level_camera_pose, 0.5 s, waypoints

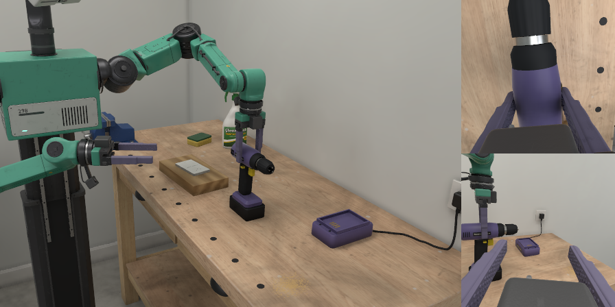R -194 422 1097, 100 0 3, 3 0 -100, 80. L 64 499 1284, 0 100 0, -87 0 -49, 54. Camera 683, 1 36 93, 100 -2 0
R451606524600500503503500400080 L516625571500600500413500451054

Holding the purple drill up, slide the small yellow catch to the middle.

R451605524600500503503500400080 L516625571500600500413500451075
